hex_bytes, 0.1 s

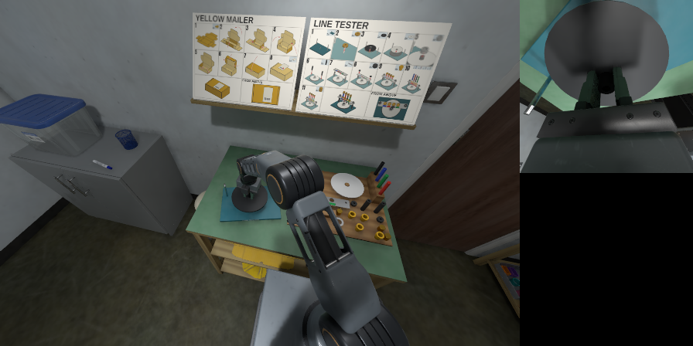R -47 692 491, 0 100 -1, 94 0 -35, 24. Base. Camera 773, 0 74 67, 100 0 0

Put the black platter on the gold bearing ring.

800800800800800800DF6800800800
